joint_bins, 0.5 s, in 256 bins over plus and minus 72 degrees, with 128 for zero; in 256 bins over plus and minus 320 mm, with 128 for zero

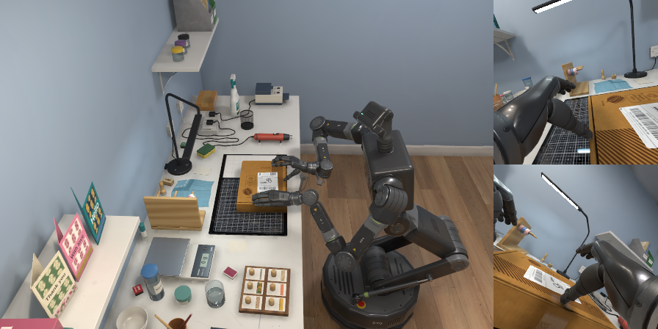R joints 77 45 -101 135 -38 -95 96, 503 -127 122, 87 0 -50, 50 0 87, 96, tips 14 -8 124, 21 106 124, 4 106 125, -13 107 122, -28 104 102. L joints 35 13 -34 122 -16 -67 62, 573 57 107, 64 -33 -69, -77 -27 -58, 96, tips 17 10 124, 21 -106 124, 4 -106 125, -13 -107 122, -28 -104 102. Torso joints 168. Base. Camera 494 1442 1436, 8 -78 -63, -100 -7 -5

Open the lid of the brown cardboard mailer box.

127 128 128 131 127 126 126 255 128 126 128 128 128 128 128 128 128 128 128 128 128 128 128 128 128 128 128 128 128 128 255 127 129 128 128 128 128 128 128 128 128 128 128 128 128 128 128 128 128 128
